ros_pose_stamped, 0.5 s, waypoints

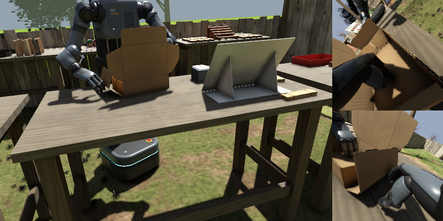R 410 -370 892, 7 37 -93, 98 15 14, 57, tips 17 10 124, 27 83 125, 6 84 125, -16 84 121. L 485 -94 869, 14 -4 -99, 20 98 -1, 0, tips 16 -40 122, 24 -50 124, 6 -50 124, -13 -56 121. Base. Camera 1544 -858 1249, -70 59 -39, 66 75 -4
right_pose: {position: {x: 0.4101, y: -0.3702, z: 0.8916}, orientation: {x: -0.630, y: -0.753, z: -0.168, w: 0.093}}
right_gripper: {position: 0.0566}
right_thumb: {thumb_x: 0.0168, thumb_y: 0.0104, thumb_z: 0.1239}
right_index: {index_x: 0.0269, index_y: 0.0832, index_z: 0.1248}
right_middle: {middle_x: 0.0056, middle_y: 0.0838, middle_z: 0.1249}
right_ring: {ring_x: -0.0159, ring_y: 0.0837, ring_z: 0.1208}
left_pose: {position: {x: 0.4848, y: -0.0943, z: 0.8693}, orientation: {x: 0.097, y: 0.993, z: -0.014, w: 0.072}}
left_gripper: {position: 0.0000}
left_thumb: {thumb_x: 0.0158, thumb_y: -0.0397, thumb_z: 0.1224}
left_index: {index_x: 0.0238, index_y: -0.0504, index_z: 0.1236}
left_middle: {middle_x: 0.0056, middle_y: -0.0504, middle_z: 0.1243}
left_ring: {ring_x: -0.0134, ring_y: -0.0558, ring_z: 0.1205}
base: {forward: 0.0000, left: 0.0000, turn_left: 0.000}

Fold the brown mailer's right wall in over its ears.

right_pose: {position: {x: 0.4196, y: -0.3333, z: 0.9092}, orientation: {x: -0.590, y: -0.773, z: -0.211, w: 0.102}}
right_gripper: {position: 0.0570}
right_thumb: {thumb_x: 0.0169, thumb_y: 0.0102, thumb_z: 0.1239}
right_index: {index_x: 0.0267, index_y: 0.0835, index_z: 0.1248}
right_middle: {middle_x: 0.0056, middle_y: 0.0840, middle_z: 0.1249}
right_ring: {ring_x: -0.0161, ring_y: 0.0839, ring_z: 0.1208}
left_pose: {position: {x: 0.4854, y: -0.0901, z: 0.8592}, orientation: {x: 0.097, y: 0.993, z: -0.008, w: 0.070}}
left_thumb: {thumb_x: 0.0166, thumb_y: -0.0420, thumb_z: 0.1217}
left_index: {index_x: 0.0237, index_y: -0.0520, index_z: 0.1248}
left_middle: {middle_x: 0.0056, middle_y: -0.0497, middle_z: 0.1240}
left_ring: {ring_x: -0.0135, ring_y: -0.0564, ring_z: 0.1206}
